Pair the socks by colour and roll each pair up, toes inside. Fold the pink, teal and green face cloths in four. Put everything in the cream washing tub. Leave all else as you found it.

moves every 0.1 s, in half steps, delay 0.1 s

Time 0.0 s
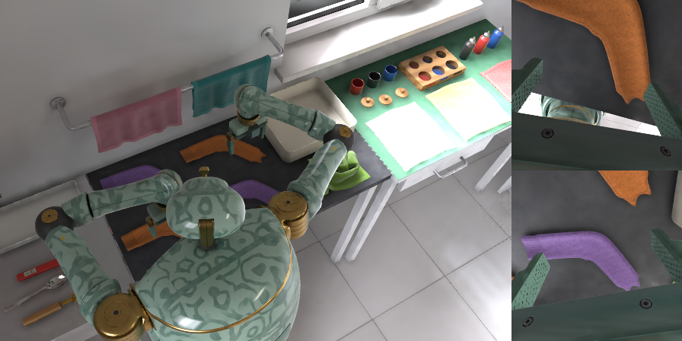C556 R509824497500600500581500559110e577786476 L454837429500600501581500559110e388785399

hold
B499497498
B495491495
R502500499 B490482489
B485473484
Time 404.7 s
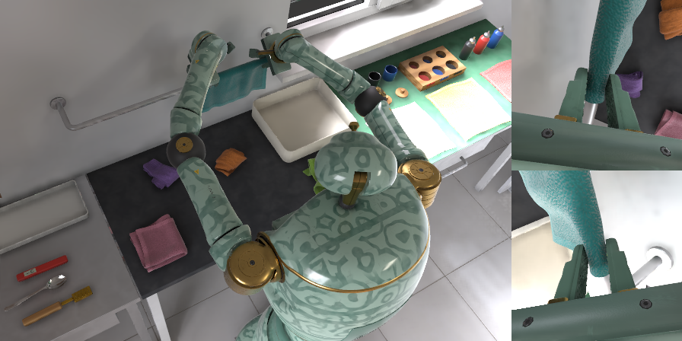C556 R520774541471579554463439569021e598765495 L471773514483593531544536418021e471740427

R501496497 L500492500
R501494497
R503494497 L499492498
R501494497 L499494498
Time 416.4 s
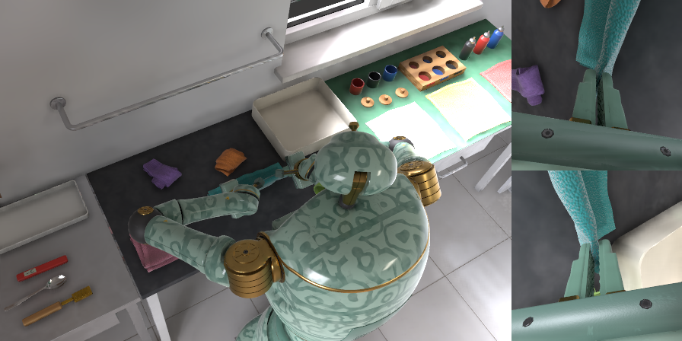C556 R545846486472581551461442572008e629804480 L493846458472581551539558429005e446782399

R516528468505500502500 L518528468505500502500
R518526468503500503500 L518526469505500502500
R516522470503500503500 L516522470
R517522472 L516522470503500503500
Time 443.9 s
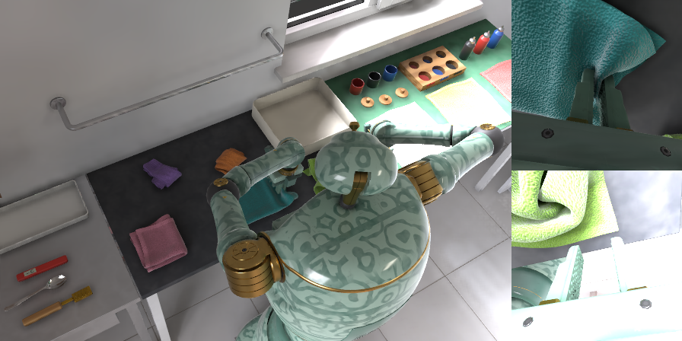C556 R616851492500600500588500548032e678767465 L540861477495600497588506548008e493792429

L494468496503500497500
L492468495502500495500
L486468490503498492500
L480470488503500492500
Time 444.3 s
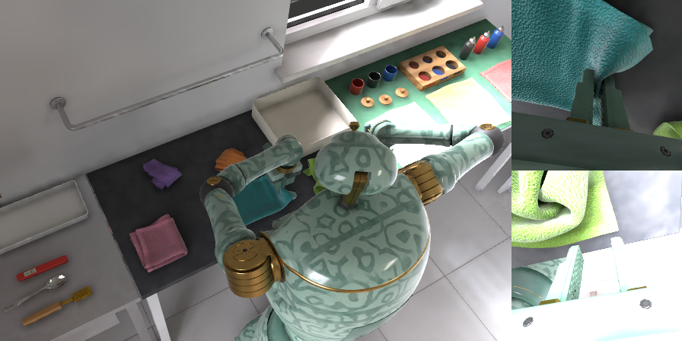C556 R616851492500600500588500548032e678767465 L538856476497600499588503548008e488790428

L478470487505500492500
L478470487505500492500
L475474486505500490500
L472480483504500488500
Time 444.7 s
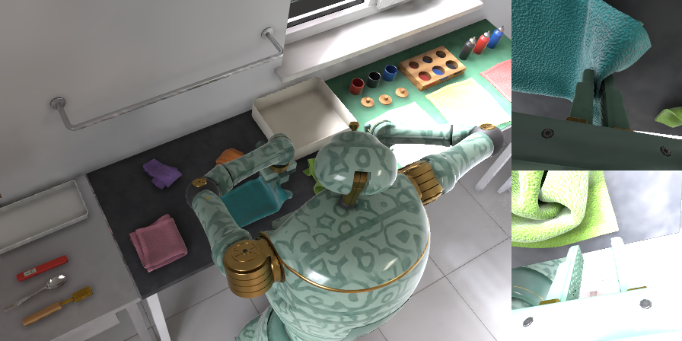C556 R616851491500600500588500548032e678767465 L534849474503600503588496548008e478788425

L469486482506500487500
L469488482508500486500
L469490480508500486500
L469492482506500487500
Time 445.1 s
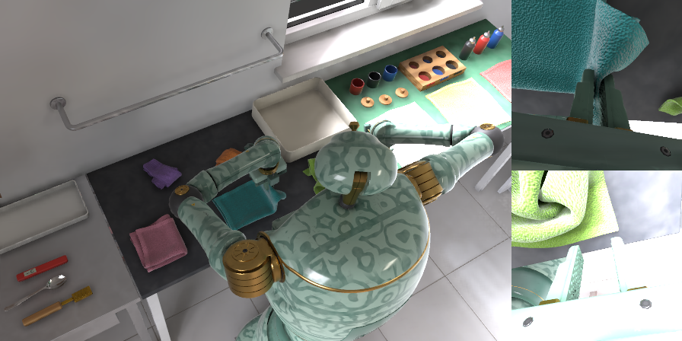C556 R616851492500600500588500548032e678767465 L528846470512599507587486547008e467789419

L468494482508500486500
L468494482507500485500
L468498482507500485500
L469504482509500484500
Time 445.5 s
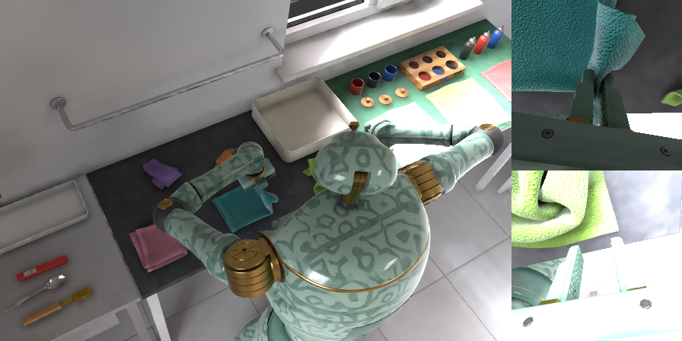C556 R616851491500600500588500548032e678767465 L521844467522597513585475546008e458791409

L469508482509500484500
L469510482509500484500
L471510485509500484500
L473514487511500483500
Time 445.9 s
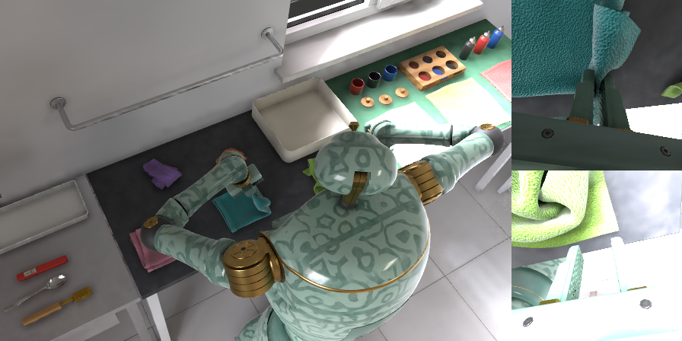C556 R616851491500600500588500548032e678767465 L514846463532593518582463544008e451794397

L475514486510500481500
L475516486510500481500
L476516488511500483500
L479518489509500484500
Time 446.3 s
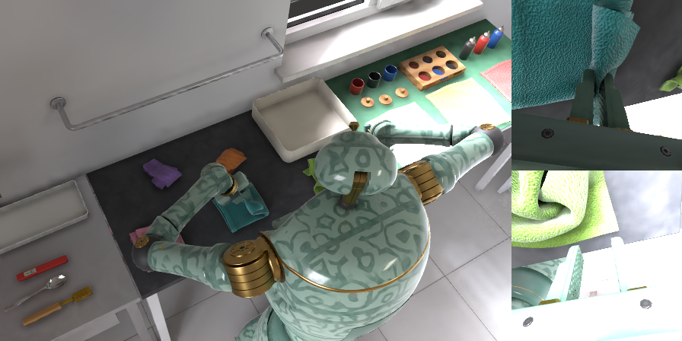C556 R616851491500600500588500548032e678767465 L509849460544586524576450541008e447798385

L481518490509500484500
L482520492511500483500
L484520491511498483500
L484520491509498484500
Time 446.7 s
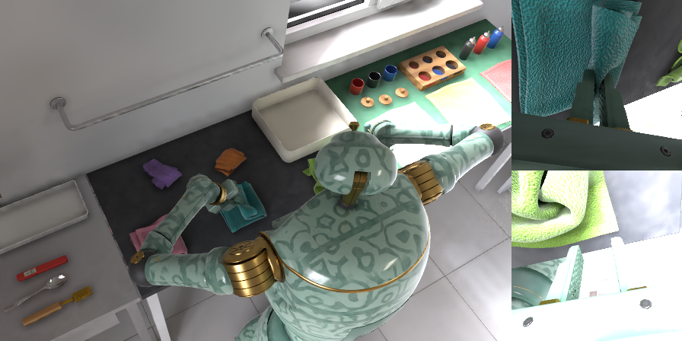C556 R616851492500600500588500548032e678767465 L505853458554579530570438537008e446800376

L488518492506500487500
L492512495505500492500
L495506498504500494500
hold
